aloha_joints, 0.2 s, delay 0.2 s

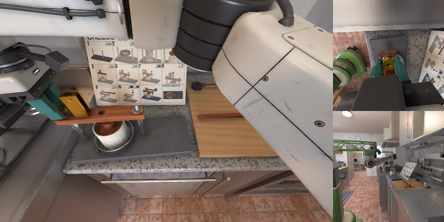R joints -5 102 -87 83 101 -94 4, 795 398 180, 1 0 -100, 100 -8 1, 29. Torso joints 359. Base. Head -14 48. Camera 519 176 411, 65 -16 -74, -24 -97 0
[-0.095, 1.782, -1.521, 1.451, 1.765, -1.643, 0.068, 0.31, 0.359, 0.000, 0.000, 0.000, -0.245, 0.836]

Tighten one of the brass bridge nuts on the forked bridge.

[-0.101, 1.834, -1.586, 1.442, 1.828, -1.602, 0.998, 0.23, 0.359, 0.000, 0.000, 0.000, -0.246, 0.837]
